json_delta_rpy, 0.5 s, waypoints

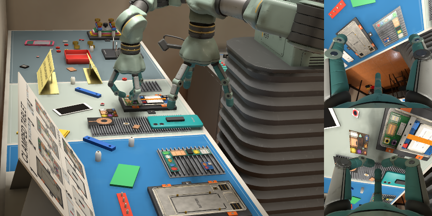R 498 -136 58, 0 0 -100, -96 27 0, 18, tips 0 -17 132, 15 9 132, -15 9 133. L 409 262 221, 0 0 -100, 0 -100 0, 142, tips 0 82 147, 71 -41 147, -71 -41 147. Base. Camera 786 1410 696, -23 -89 -39, -97 22 6

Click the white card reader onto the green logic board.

{"right": {"position": {"x": 22.9, "y": 91.6, "z": -4.7}, "rotation": {"roll": 0.3, "pitch": -0.2, "yaw": -25.7}, "thumb": {"thumb_x": 0.0, "thumb_y": 0.8, "thumb_z": -0.1}, "index": {"index_x": 0.2, "index_y": 0.0, "index_z": -0.1}, "middle": {"middle_x": -0.1, "middle_y": 0.1, "middle_z": -0.1}}, "left": {"position": {"x": 0.2, "y": 1.2, "z": -0.4}, "rotation": {"roll": -0.1, "pitch": 0.0, "yaw": 0.0}}, "base": {"forward": -0.1, "left": 0.0, "turn_left": 0.0}}
